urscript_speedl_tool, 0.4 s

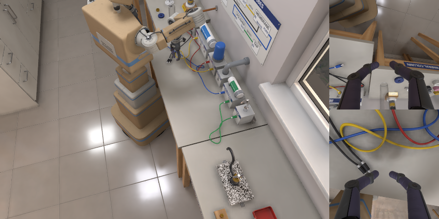R 7 1247 1215, -1 99 -11, 53 -9 -84, 23, tips 0 -20 146, 0 19 146. L -280 1203 1581, 26 95 19, -48 -4 88, 24, tips 0 21 146, 0 -19 146. Base. Camera 1328, -5 85 52, 100 6 0

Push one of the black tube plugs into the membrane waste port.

speedl(in_tool([-0.028, -0.144, 0.043, 0.11, 0.01, -1.19]), a=5) # right
rq_move(207) # right
set_thumb([0.000, 0.000, 0.000]) # right
set_index([0.000, 0.000, 0.000]) # right
speedl(in_tool([0.000, 0.001, 0.000, 0.00, 0.00, 0.00]), a=5) # left
rq_move(206) # left
set_thumb([0.000, 0.000, 0.000]) # left
set_index([0.000, 0.000, 0.000]) # left
set_base([0.000, 0.000, 0.000])
